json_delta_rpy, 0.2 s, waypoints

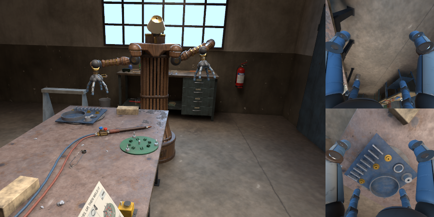R 455 -620 999, 0 0 -100, 98 -21 0, 195, tips 0 -109 179, 108 0 179, 0 108 179, -108 0 179. L 548 479 1164, 32 4 -95, -75 62 -23, 195, tips 0 110 179, 110 0 179, 0 -110 179, -110 0 179. Base. Camera 2795 -123 1571, -95 8 -31, 7 100 3

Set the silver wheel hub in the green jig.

{"right": {"position": {"x": 39.3, "y": -6.6, "z": -15.8}, "rotation": {"roll": 0.0, "pitch": 0.0, "yaw": 4.5}, "grip": 0.91, "thumb": {"thumb_x": 0.0, "thumb_y": 11.0, "thumb_z": 0.0}, "index": {"index_x": -11.0, "index_y": 0.0, "index_z": 0.0}, "middle": {"middle_x": 0.0, "middle_y": -11.0, "middle_z": 0.0}, "ring": {"ring_x": 11.0, "ring_y": 0.0, "ring_z": 0.0}}, "left": {"position": {"x": 0.4, "y": 0.0, "z": -0.5}}, "base": {"forward": -0.1, "left": 0.2, "turn_left": 0.0}}
